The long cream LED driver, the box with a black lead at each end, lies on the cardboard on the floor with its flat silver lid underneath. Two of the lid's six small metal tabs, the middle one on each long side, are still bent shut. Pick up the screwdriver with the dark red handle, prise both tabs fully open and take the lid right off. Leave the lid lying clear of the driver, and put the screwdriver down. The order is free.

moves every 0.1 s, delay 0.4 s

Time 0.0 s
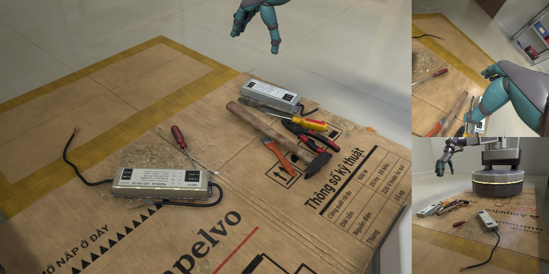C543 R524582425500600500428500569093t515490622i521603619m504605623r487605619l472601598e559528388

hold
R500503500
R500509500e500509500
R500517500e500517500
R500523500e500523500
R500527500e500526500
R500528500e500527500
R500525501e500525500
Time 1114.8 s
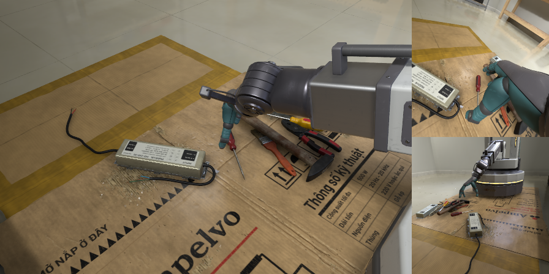C543 R507620394474597503515500599093t513496622i522614614m504617620r488584619l468610593e538565349

Ri500489503l502491505
Rm500494499l502490505
Rm500495499l502493503
hold
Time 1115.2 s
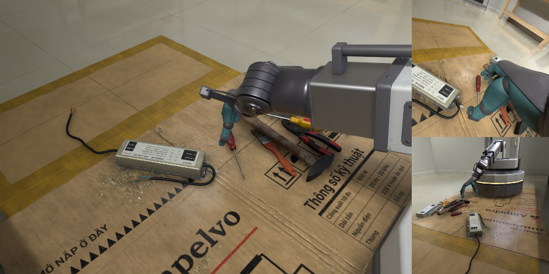C543 R507620394474597503515500599081t514503622i521599620m504597624r488590619l470601599e538565349

Ri500499500
hold
hold
R500501501500497499500
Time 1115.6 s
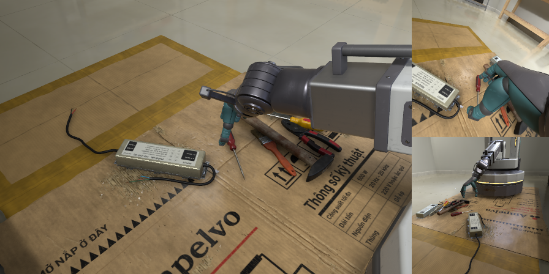C543 R507620394474597503515500599073t514503622i521590623m504590623r488590619l472591603e538565349

R500501504501493498500
R500501506501489497500
R500502507501486496500
R500502508501485496500
R500502508502485496500
R500502509502485496500
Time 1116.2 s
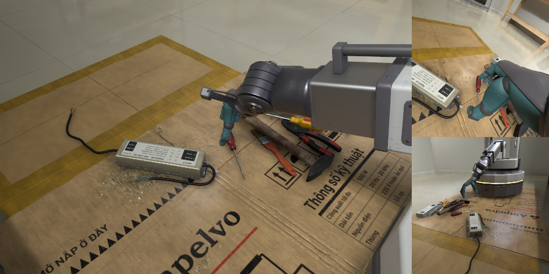C543 R507621395476597502508499600072t514503622i521590622m504590623r488590619l472591603e539565351

R500502508501485496500
R500502508501485496500
R500502508501485496500
R499502508502484496500
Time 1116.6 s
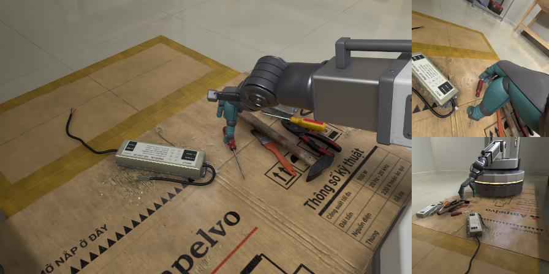C543 R507621398482598500486498599072t514503622i521590622m504590623r488590619l472591603e542566356

R500502508502484496500
R500502508501485495500
R500502508501485496500
R500503508501485496500
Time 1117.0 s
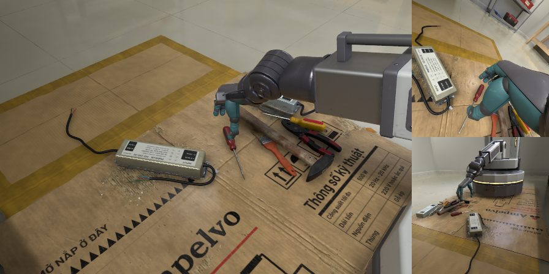C543 R507622401488599498465498594072t514503622i521590622m504590623r488590619l472591603e544566361

R500504507501485497500
R499505507501484497500
R500505508501484498500
R500506508501484498500
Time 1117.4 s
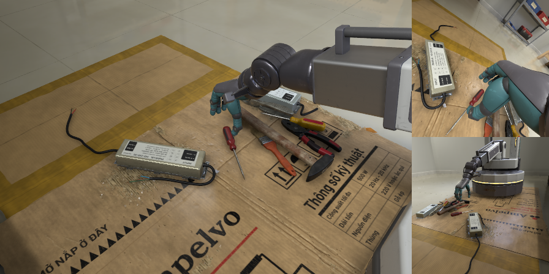C543 R508623404495600498445499583072t514503622i521590622m504590623r488590619l472591603e545566367

R501507508501484499500
R501508507501484499500
R500508507500484499500
R500509508500484500500
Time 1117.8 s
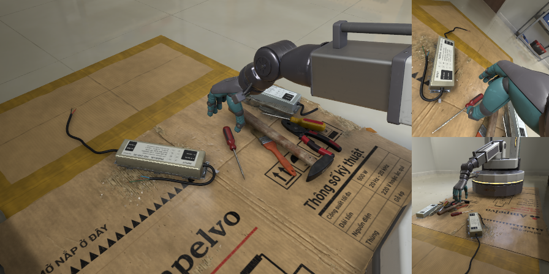C543 R508625407499600499427500569072t514503622i521590622m504590623r488590619l472591603e546568374

R500510508500484500500
R501510507500484500500
R501509507499484500500
R501509507499485500500
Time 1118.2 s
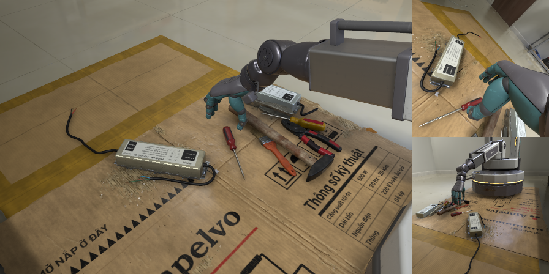C543 R508628410501600500413501550072t514503622i521590622m504590623r488590619l472591603e548571382

R501509508500485500500
R500510508500484500500
R500509507500484500500
R500509508500484500500
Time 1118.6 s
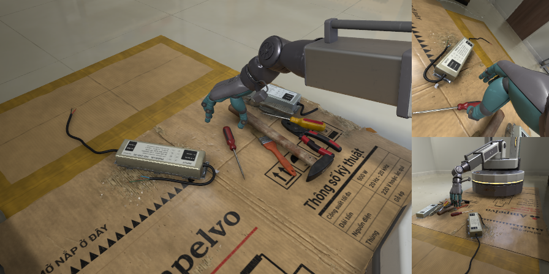C543 R508632413500600499404501529072t514503622i521590622m504590623r488590619l472591603e549574391

R500509508500485500500
R500509507499485500500
R500508506499486500500
R501506505500490500500
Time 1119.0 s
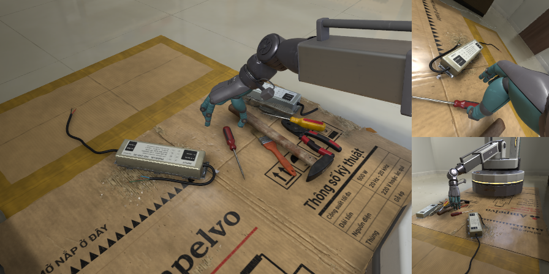C543 R508636416500600500400500506072t514503622i521590622m504590623r488590619l472591603e549578400

R501503503500494500500
R500501501
hold
hold
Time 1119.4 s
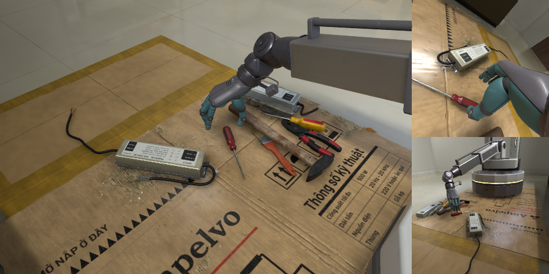C543 R508639419500600499401500485072t514503622i521590622m504590623r488590619l472591603e547581407

hold
hold
hold
hold
hold
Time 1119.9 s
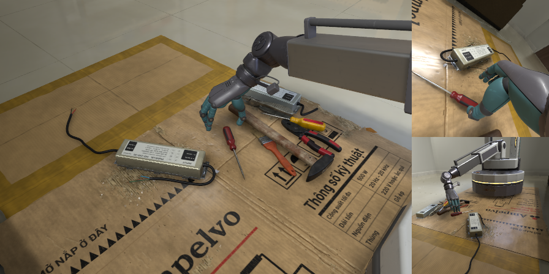C543 R508640419500600499402500482072t514503622i521590622m504590623r488590619l472591603e547581408

hold
R500507500500499500500
R501514500500498500500
R501518501500498500500
R501518501500498500500
R499517500500498500500
R497513499500498500500
R495508499
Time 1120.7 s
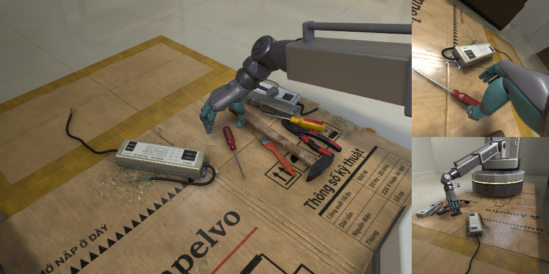C543 R509644420500600499402500480072t514503622i521590622m504590623r488590619l472591603e547585409

R494503498
R492500498
R492500498
R492500498
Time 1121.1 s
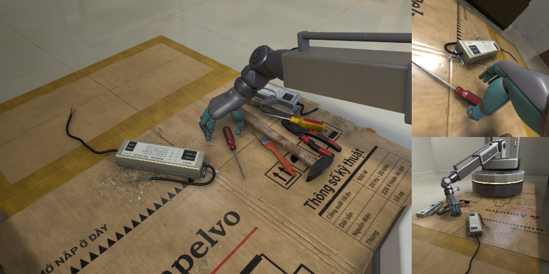C543 R507650419500600499403500478072t514503622i521590622m504590623r488590619l472591603e546590410

R492500498
R492500498
R492500498
R493500498
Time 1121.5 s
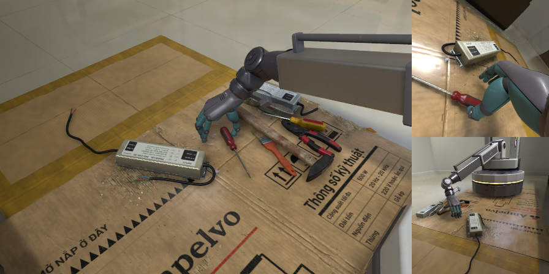C543 R504650419500600499403500478072t514503622i521590622m504590623r488590619l472591603e543590409

R493500499
hold
hold
hold
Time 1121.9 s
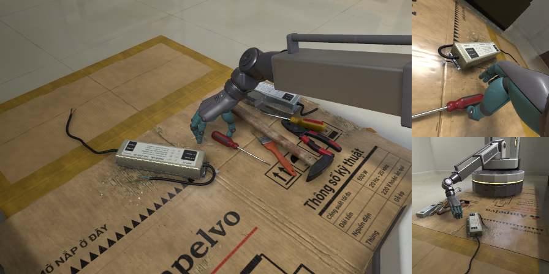C543 R501650418501600499403500478072t514503622i521590622m504590623r488590619l472591603e540590409

hold
hold
hold
hold
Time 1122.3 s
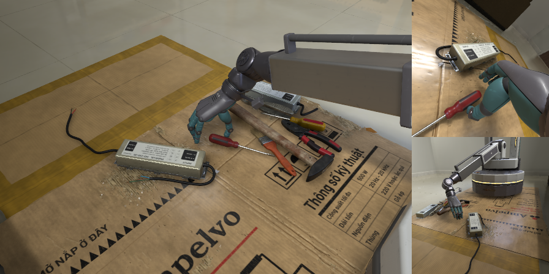C543 R500650418500600499403500478072t514503622i521590622m504590623r488590619l472591603e539590409

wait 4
Rt502512500i500490501m500490500r500490500l500491503
hold
Rt501511500i500492500
hold
hold
hold
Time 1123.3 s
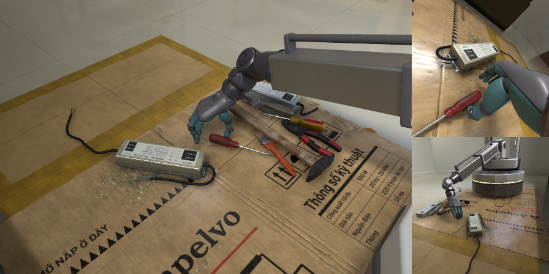C543 R500650418500600499403500478063t515508622i521585623m504585623r488586619l472587605e539591409

hold
hold
hold
hold
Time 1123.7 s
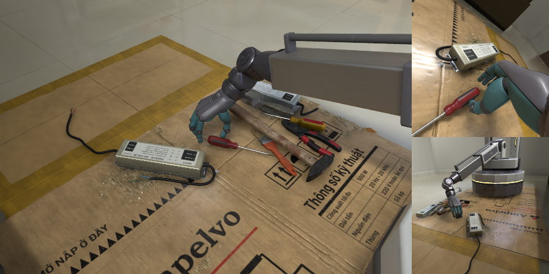C543 R500649418500600499403500478050t515515622i521580623m504580623r488581619l472582606e539591409

hold
R500503499
R500503499
hold
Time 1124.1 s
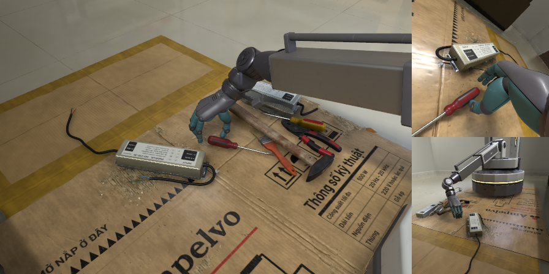C543 R500649418500600499403500478050t515515622i521580623m504580623r488581619l472582606e539591409

Rt501502499
Rt501504499
hold
Rt500499500
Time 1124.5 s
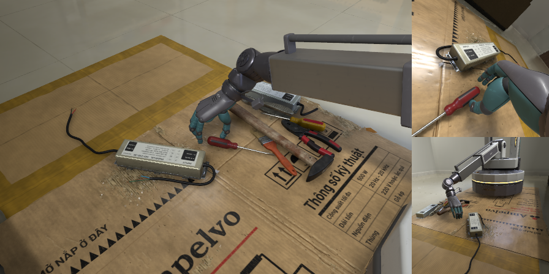C543 R500650418500600499403500478050t515515622i521580623m504580623r488581619l472582606e539591409

Rt500497500
Rt500496501
hold
hold
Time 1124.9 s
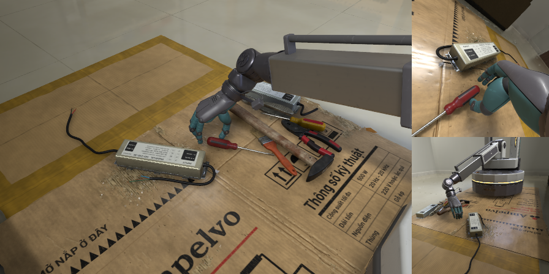C543 R500650418500600499403500478047t516519621i521580623m504580623r488581619l472582606e539591409

hold
R500499500
R500492500
R500484501500499500500
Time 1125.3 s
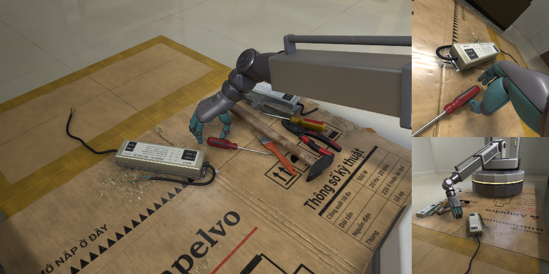C543 R500650418500600499403500478051t516515622i521580623m504580623r488581619l472582606e539591408

R503481502501495500500
R506484504502490500500
R509491505503486499500
R510497506503483499500
R511499507503481499500
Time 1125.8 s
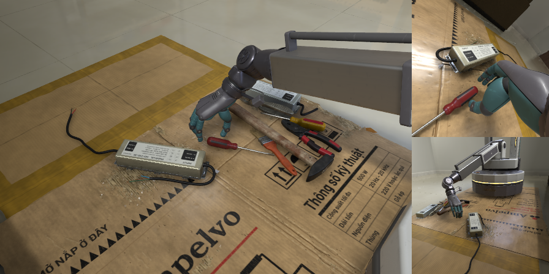C543 R500646418500600500403500476051t516514622i521580623m504580623r488581619l472582606e539586409

R510500507503481499500
R510500506503481499500
R510500505504481499500
R510499505504481499500
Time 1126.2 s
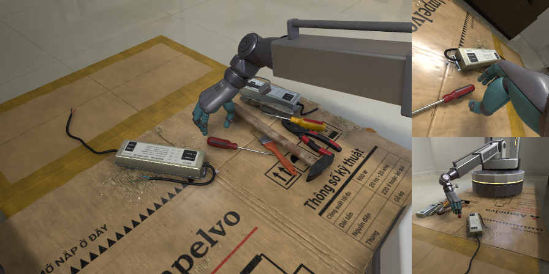C543 R504643420501600504410502456051t516514622i521580623m504580623r488581619l472582606e540583414

R510499506503482498500
R509499506503482498500
R509499505503482499500
R508500504503483499500
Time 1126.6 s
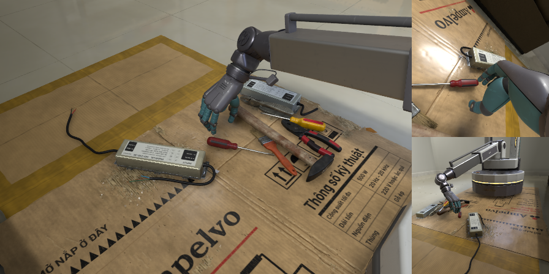C543 R508642423500600510425506434051t516514622i521580623m504580623r488581619l472582606e539582419

R507502504503485499500
R504506502502490499500
R502511501501495500500
R501513500
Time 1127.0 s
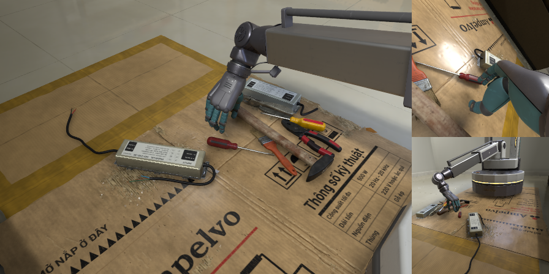C543 R512642425498599514445511417051t516514622i521580623m504580623r488581619l472582606e537581423

R500512500
R499508497
R498504495
R498501493
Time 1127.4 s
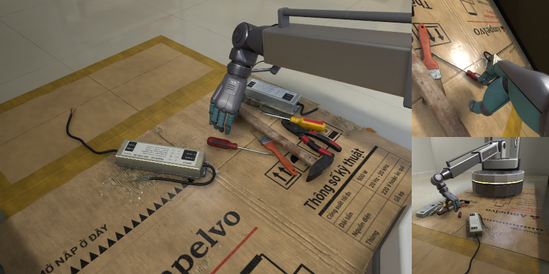C543 R514645426497599516456513411051t516514622i521580623m504580623r488581619l472582606e537584424

R498500493
R498500493
R497500494
R497501493
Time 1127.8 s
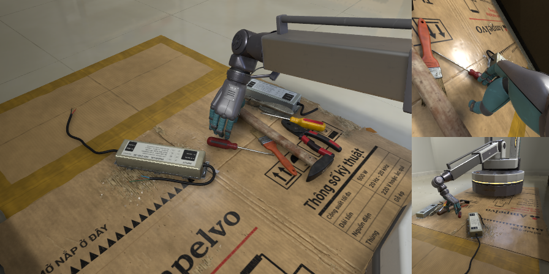C543 R513648424497599516456513411051t516514622i521580623m504580623r488581619l472582606e536586422

R498501493
R498501493i499501501
R498501494
R498502494
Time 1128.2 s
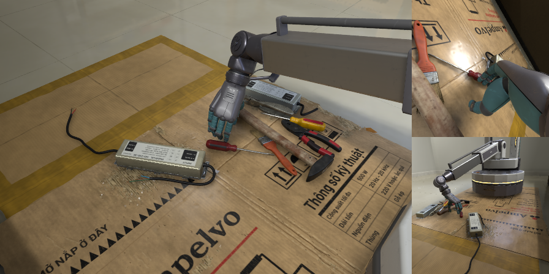C543 R512647422497599516456513411051t516514622i521580623m504580623r488581619l472582606e535586420

R498501493i500501500
R498500493i501503500
R498501493i501504500
R498501493i501507499
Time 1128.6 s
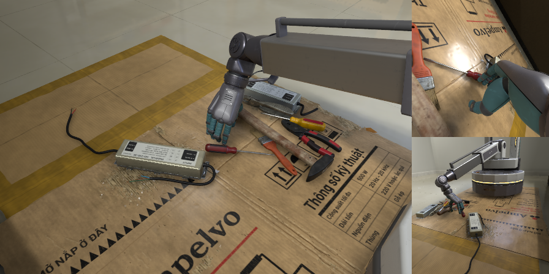C543 R511648419497599516456513411051t516514622i520581624m504580623r488581619l472582606e535586417

R498501494i501507499
R498501496i501508499
Ri500508498
Ri500508498
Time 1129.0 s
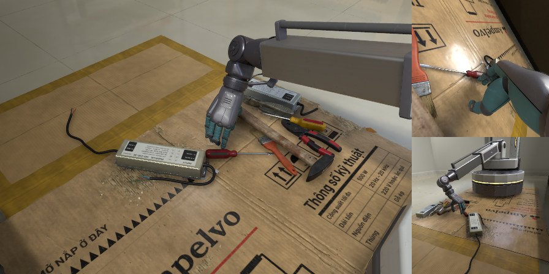C543 R510648416497599516456513411053t516514622i521583624m504580623r488581619l472582606e534586414

Ri499504499
Ri500495501
Ri500490502
Ri500490501
